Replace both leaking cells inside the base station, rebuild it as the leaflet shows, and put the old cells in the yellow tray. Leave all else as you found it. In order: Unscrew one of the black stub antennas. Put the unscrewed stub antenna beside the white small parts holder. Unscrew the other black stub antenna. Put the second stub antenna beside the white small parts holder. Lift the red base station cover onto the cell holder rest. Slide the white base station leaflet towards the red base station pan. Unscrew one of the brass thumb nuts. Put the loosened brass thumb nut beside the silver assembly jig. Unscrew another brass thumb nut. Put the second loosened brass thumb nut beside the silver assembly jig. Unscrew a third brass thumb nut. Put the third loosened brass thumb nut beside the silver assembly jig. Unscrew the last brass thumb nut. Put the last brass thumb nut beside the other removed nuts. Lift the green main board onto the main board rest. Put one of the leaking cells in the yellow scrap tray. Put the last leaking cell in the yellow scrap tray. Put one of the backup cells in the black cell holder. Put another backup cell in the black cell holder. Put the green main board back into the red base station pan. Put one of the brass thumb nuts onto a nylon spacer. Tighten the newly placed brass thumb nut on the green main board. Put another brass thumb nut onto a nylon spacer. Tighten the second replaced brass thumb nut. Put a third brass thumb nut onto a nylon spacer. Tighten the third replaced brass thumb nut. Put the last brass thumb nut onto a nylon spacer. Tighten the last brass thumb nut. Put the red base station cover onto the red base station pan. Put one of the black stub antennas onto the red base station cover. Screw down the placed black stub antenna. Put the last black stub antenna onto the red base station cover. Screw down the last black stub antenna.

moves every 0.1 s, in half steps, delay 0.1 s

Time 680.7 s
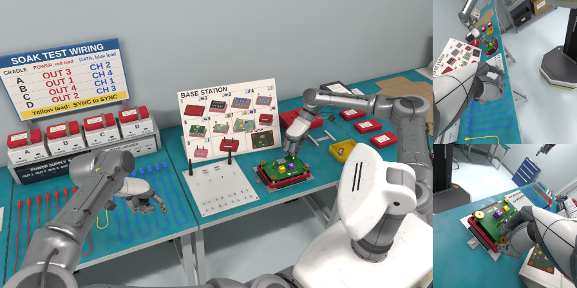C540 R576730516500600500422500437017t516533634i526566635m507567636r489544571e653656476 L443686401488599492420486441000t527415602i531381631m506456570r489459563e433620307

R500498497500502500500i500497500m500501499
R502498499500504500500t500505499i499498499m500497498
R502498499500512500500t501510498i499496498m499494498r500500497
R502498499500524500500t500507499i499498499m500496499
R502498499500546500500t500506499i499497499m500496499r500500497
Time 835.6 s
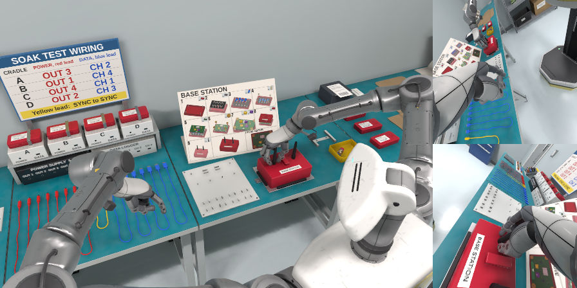C540 R552724497500600501404500472018t516534634i526568636m507567635r489544571e650643475 L443686401488599492420486441000t527415602i531381631m506456570r489459563e433620307

R499496496499394498500
R499498496499386498500e397542534
R500498497498384497500
R500498497498384497500
R500500497499386496500e386516513
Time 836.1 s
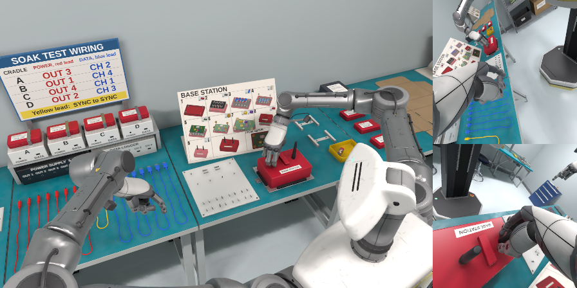C540 R552724497499600500467500405018t516534634i526568636m507567635r489544571e629653482 L443686401488599492420486441000t527415602i531381631m506456570r489459563e433620307

R502500499502386496500
R502496499502386496500e407504501
R503498498502384496500e418482495
R502498499502390496500e428466492
R502498499502416496500e450464491
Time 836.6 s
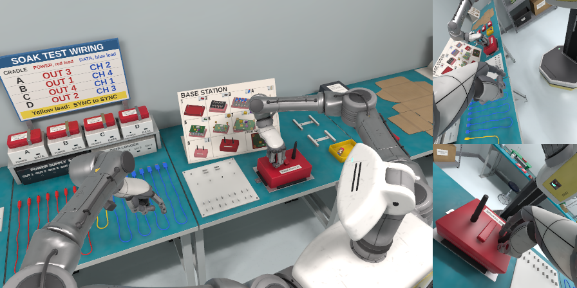C540 R552724497498600499564500423018t516534634i526568636m507567635r489544571e609650482 L443686401488599492420486441000t527415602i531381631m506456570r489459563e433620307

R503498498502446496500e467474493
R504498499503472498500
R503498500
hold
hold
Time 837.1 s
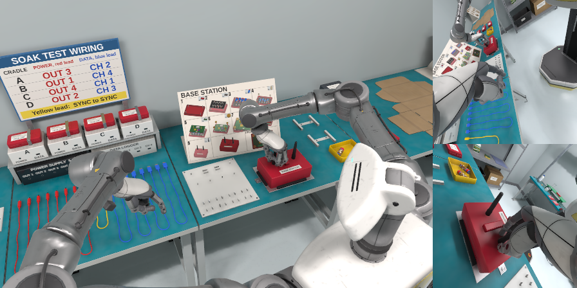C540 R552724497500600500586500450018t516534634i526568636m507567635r489544571e605646481 L443686401488599492420486441000t527415602i531381631m506456570r489459563e433620307

hold
hold
R504500499
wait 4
Re502522503
Re506534505
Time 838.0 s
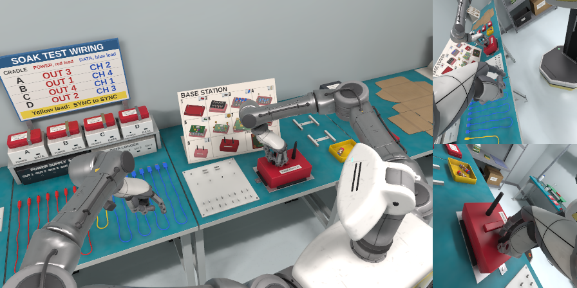C540 R552724497501600500586500449018t516534634i526568636m507567635r489544571e606647482 L443686401488599492420486441000t527415602i531381631m506456570r489459563e433620307

Rt500502500i500496500m500498500e506536505
R503500500t501504500i500494500m500495500
Rt501504500i500494499
Rt500499500i499493499m500495500
R502498499500502500500t500499500i500494500m500495500
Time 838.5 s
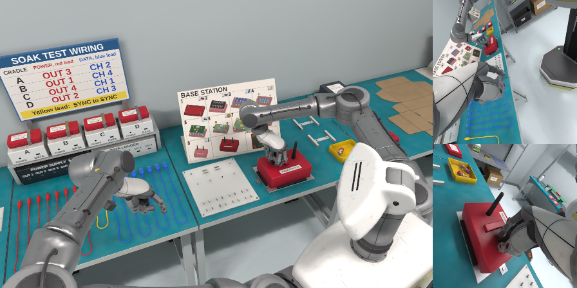C540 R552724497500600500586500449011t516536634i526562636m507563635r489544571e607651482 L443686401488599492420486441000t527415602i531381631m506456570r489459563e433620307

Rt500503500i499500500m499499500
Rt501510498i499498498m499497498r500500499
Rt502515495i498495497m499495496r500500497
R502500499500506500500t501516495i498493497m500493496
R503498498500516500500t501515495i498492497m500492496r500500497
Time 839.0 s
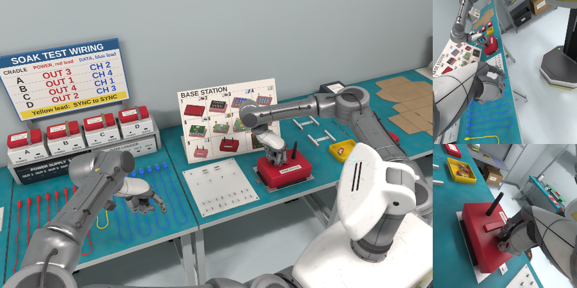C540 R552724497501600500586500448007t516538634i526561635m506562635r489544569e607652482 L443686401488599492420486441000t527415602i531381631m506456570r489459563e433620307

R503498498500530500500t501514495r500500497
R503498498500550500500t501514495m499492497r500500497
R503498498500572500500t500514495r500501497e514504502
R502498499500592503500t500514496r500501497
R502498499500606503500t500515496r500501497e550496502
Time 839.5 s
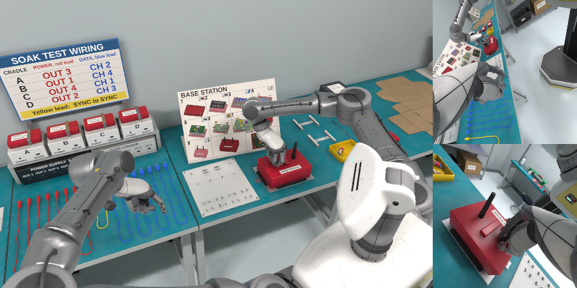C540 R552724497501600500555500417007t516538634i525560635m506561635r489544565e612652483 L443686401488599492420486441000t527415602i531381631m506456570r489459563e433620307

R503498500500612503500t500514496r500501497
R503498500500612500500t500514495i499493498e578486496
R503498500498612501500t499514495r500501498
R503498500500614503500t499514495r500501499
R504498499501614502500t499514495e597470478
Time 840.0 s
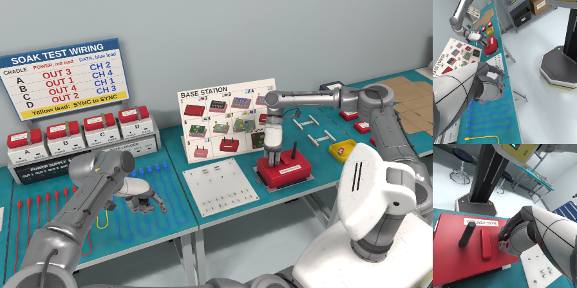C540 R552724497501600500459500409006t517539634i526560635m506561635r489546561e633648481 L443686401488599492420486441000t527415602i531381631m506456570r489459563e433620307

R504498499501610502500t499513496i498492497
R503498500502608503500t499513496e572450469
R503498500502600503500t498513496
R502498499502578503500t498513496e524442476
R502498499502560503500t498512496
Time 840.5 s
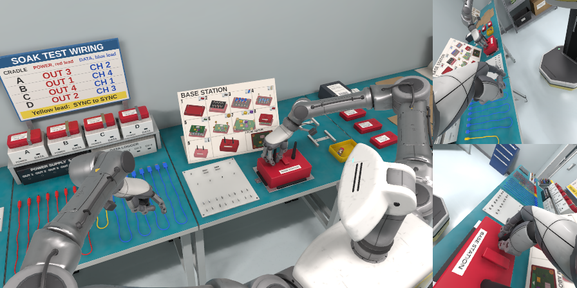C540 R553724497501600499402501480005t517539634i526560635m506562635r489546560e649635474 L443686401488599492420486441000t527415602i531381631m506456570r489459563e433620307

R503498500502550503500t498513495
R503498500501548502500t498513495i498494497e511486491
R502500499500554500500t498514495i498494498m500491496e533538500
R502500499501564502500t498514495e546578504
R503498500504572502500t497514496m500489496e538582506
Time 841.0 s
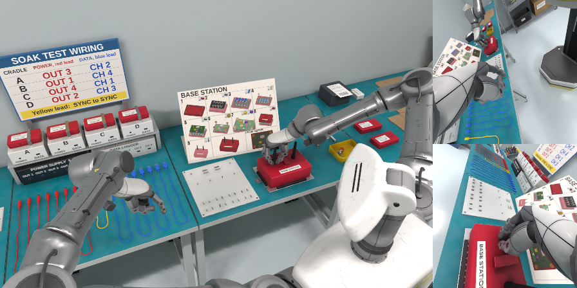C540 R552724496501600499404501527004t517539634i526557634m506563636r489546560e655636472 L443686401488599492420486441000t527415602i531381631m506456570r489459563e433620307

R504498502503584500500t497514496m500489496
R502498503501600502500t497513495i499498499
R501498504501600502500t497514495m499490495
R502500503503582500500t497514495m499486494
R504498502502552499500t497515495i499499500e452506517
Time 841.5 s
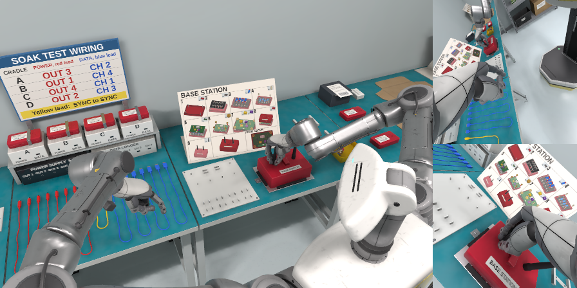C540 R552724496499600499451500587004t517539634i525555634m507564636r489546560e650648476 L443686401488599492420486441000t527415602i531381631m506456570r489459563e433620307

R506498501502524499500t497515495
Rt497515495
Rt497515495m498486493
Rt496515495i500501500
R507500502t498523491i499497499m498482491
Rt499528488i498494498m498480489
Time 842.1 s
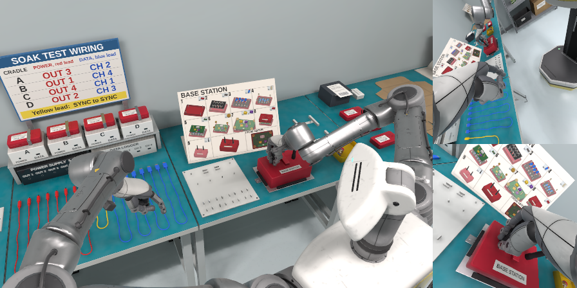C540 R552724497499600500466499594004t517539634i525555634m508564637r489546560e648648477 L443686401488599492420486441000t527415602i531381631m506456570r489459563e433620307

R507500502499508498500t499529488
R506500501499518498500t499529488m495480489
R506500501500526497500t499529487i499496498m494479489
R506500501502528499500t499529487
R507500502500528500500t499529487
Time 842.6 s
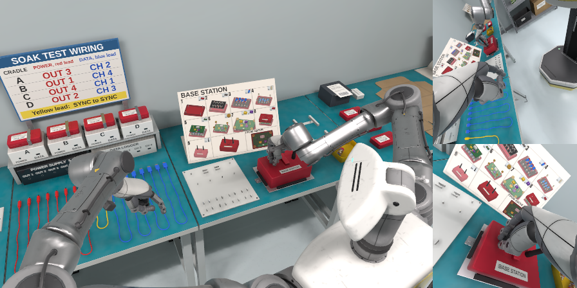C540 R552724497499600500476500597004t517539634i525554634m510564637r489546560e645648478 L443686401488599492420486441000t527415602i531381631m506456570r489459563e433620307

R507498502500528500500t498528488
R505498504499522498500t503528488i497490495m503487493
Rt503527488
Rt503527488
Rt503527488
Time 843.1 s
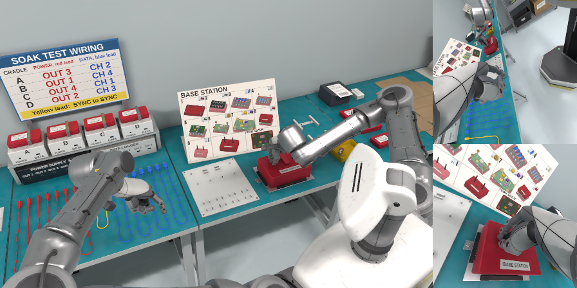C540 R552724496500600500495500600000t517542633i527555634m504557634r489546560e640649479 L443686401488599492420486441000t527415602i531381631m506456570r489459563e433620307

Rt503526488
Rt502523490i496492496m502490495r500500501
Rt501511496i498499499m502497498r500498504
R502498506t499496500i498509501m502507500r500498508
R502498506t498490501i499511501m501510501r500500507
R502486506t498489501i498512501m502510501r500499506
R505470506t499493501i498511501m502510502r500499504e504476495
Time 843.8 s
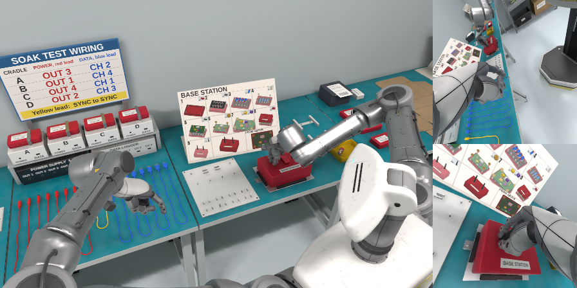C540 R552723496500600500495500600012t516537634i527565635m505565634r489545568e640648479 L443686401488599492420486441000t527415602i531381631m506456570r489459563e433620307

R503450500i499503500m502503500
R502434496i500499500m501499500
R501428494t500501500
R500430497
R503442500
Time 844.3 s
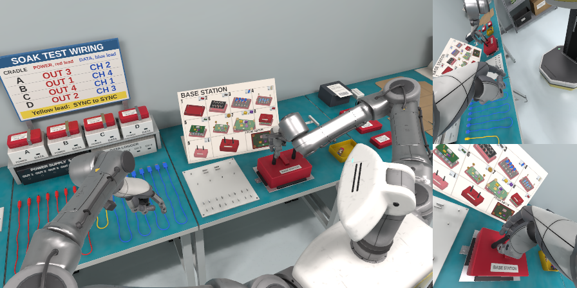C540 R552709497499600500495500600020t516533634i526569635m507569635r489544571e642639477 L443686401488599492420486441000t527415602i531381631m506456570r489459563e433620307

R502458499
R502474499
hold
hold
hold
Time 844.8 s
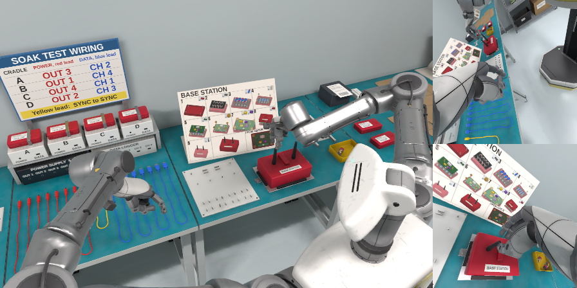C540 R552702497500600500495500600019t516533634i526569635m507569635r489544571e643636476 L443686401488599492420486441000t527415602i531381631m506456570r489459563e433620307

R527490492502480499500t499496500i500504500m500504500e540494487
R553480484500458500500t499493500i500507500m500507500e589486464
R583470474500434500500t498490500i500510500m500510500
R601464467498418501500t498489500i500510500m500510500
R611462464498410501500t498489500i500511500m500511500
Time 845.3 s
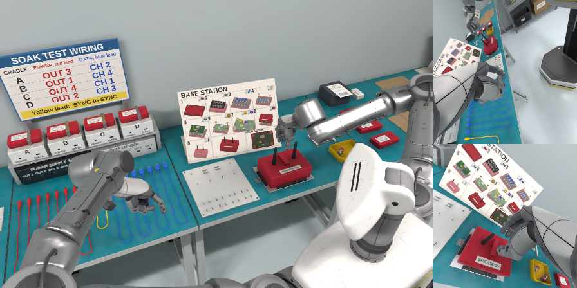C540 R564698493501600500462500592036t514525634i526577635m507577635r489544571e668634463 L443686401488599492420486441000t527415602i531381631m506456570r489459563e433620307

R611462464498408501500t498489499i500511500m500511500
R601464467498416501500t498489499i500511500m500511500
R588466473498426501500t498489500i500510500m500510500
R564474478498444501500t499493500
R540480487498462501500
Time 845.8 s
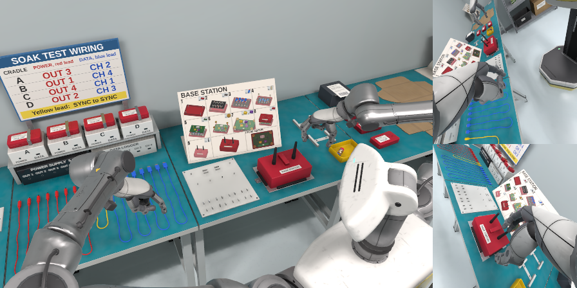C540 R590689485500600501410500543071t511507634i526594635m507594635r489544571e693632436 L443686401488599492420486441000t527415602i531381631m506456570r489459563e433620307

R521490491
R508496497499494498500
hold
hold
hold
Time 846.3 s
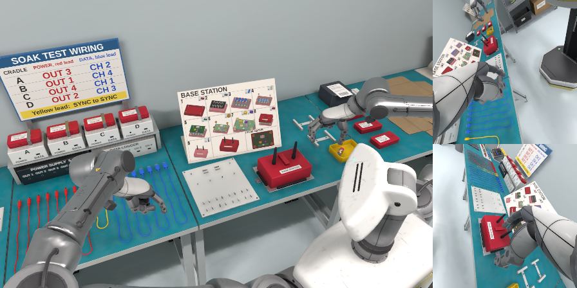C540 R593688484501600500405500532074t511506634i526596635m507596635r489544571e694632435 L443686401488599492420486441000t527415602i531381631m506456570r489459563e433620307

hold
R500498497
hold
hold
R500498497
